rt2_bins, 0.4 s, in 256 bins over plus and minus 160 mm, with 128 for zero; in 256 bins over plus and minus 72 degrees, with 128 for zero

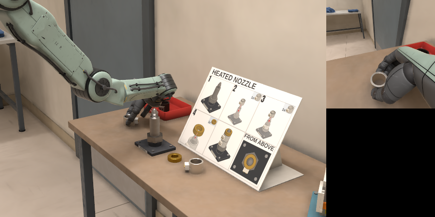R 677 191 877, -36 45 -82, 78 63 0, 40, tips 20 26 149, 31 84 150, 8 85 150, -13 48 77. Camera -535 -1095 1561, 69 63 -34, 67 -74 -1

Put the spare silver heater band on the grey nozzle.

0 126 123 149 128 128 108 203 128 133 126 127 125 127 127 125 127 128 128 125
